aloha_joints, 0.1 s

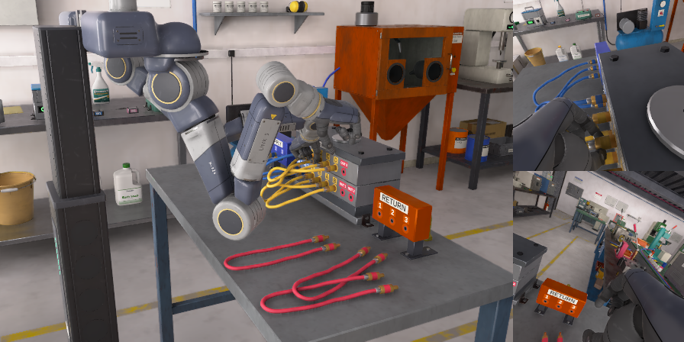R joints 44 29 10 129 46 -111 -6, 394 -350 1168, 37 20 -91, 92 -17 34, 20, tips 15 23 125, 15 71 126, 6 43 74, -10 40 66, -21 40 59. L joints -50 57 44 48 -81 -90 124, 605 57 993, 46 6 -89, 13 -99 0, 0, tips 11 -38 122, 15 -63 126, 7 -45 63, -10 -43 56, -22 -42 51. Torso joints 680. Base. Camera -255 -1199 1445, 44 84 -31, 89 -46 0
[-0.870, 1.002, 0.770, 0.833, -1.413, -1.569, 2.161, 0.01, 0.011, -0.038, 0.122, 0.015, -0.063, 0.126, 0.007, -0.045, 0.063, -0.010, -0.043, 0.056, -0.022, -0.042, 0.051, 0.774, 0.507, 0.168, 2.257, 0.797, -1.934, -0.100, 0.20, 0.015, 0.023, 0.125, 0.015, 0.071, 0.126, 0.006, 0.043, 0.074, -0.010, 0.040, 0.066, -0.021, 0.040, 0.059, 0.680, 0.000, 0.000, 0.000]

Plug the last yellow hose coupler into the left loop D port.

[-0.855, 1.021, 0.763, 0.793, -1.415, -1.557, 2.182, 0.00, 0.018, -0.068, 0.108, 0.023, -0.026, 0.107, 0.006, -0.045, 0.063, -0.011, -0.043, 0.056, -0.021, -0.042, 0.051, 0.772, 0.507, 0.165, 2.251, 0.794, -1.930, -0.101, 0.20, 0.014, 0.023, 0.124, 0.015, 0.071, 0.126, 0.006, 0.043, 0.074, -0.010, 0.040, 0.066, -0.021, 0.040, 0.059, 0.680, 0.000, 0.000, 0.000]
